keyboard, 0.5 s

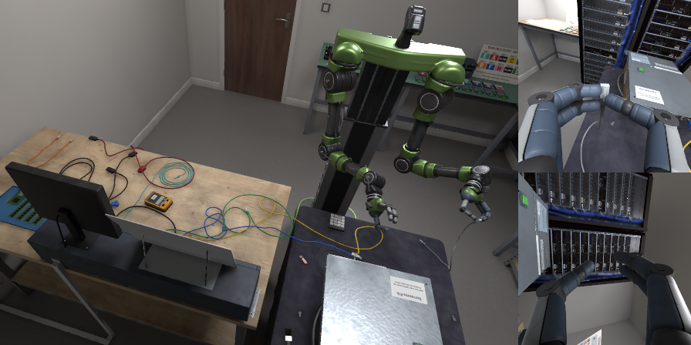R 590 933 689, 5 -28 -96, 22 -93 28, 32, tips 0 -23 146, 12 22 147, -12 29 147. L 994 949 742, -9 31 -95, -100 -6 7, 4, tips 0 9 127, 12 -12 130, -12 -13 130. Base. Camera 2107, 6 70 71, 100 -8 0

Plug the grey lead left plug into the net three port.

R> d28 f54 w69 i9 q5 j24 x3 thumb 0 0 -1 index 0 0 -1 middle 0 -2 0 L> a132 f51 s24 i4 e14 x4
